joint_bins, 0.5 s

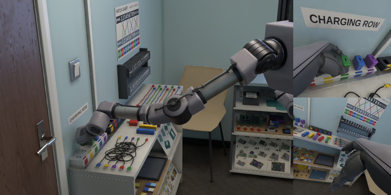R joints 10 -3 122 33 -88 -11, 497 -128 153, 8 40 -91, 86 44 26, 96, tips 15 -12 123, 26 105 124, 5 106 125, -16 106 122, -40 102 103. L joints 26 51 47 78 -44 15, 551 682 79, 45 -50 -74, -70 -72 6, 10, tips 20 -37 125, 24 -89 126, 5 -34 76, -11 -33 67, -26 -32 61. Torso joints 457. Base. Camera -812 1231 785, 80 -50 -34, -54 -84 -3

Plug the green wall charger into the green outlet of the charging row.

128 127 127 127 128 128 255 128 128 128 128 128 128 128 128 128 128 128 128 128 128 128 130 128 126 128 127 127 69 127 126 128 129 121 125 128 128 128 128 128 128 128 128 128 128 128 128 128
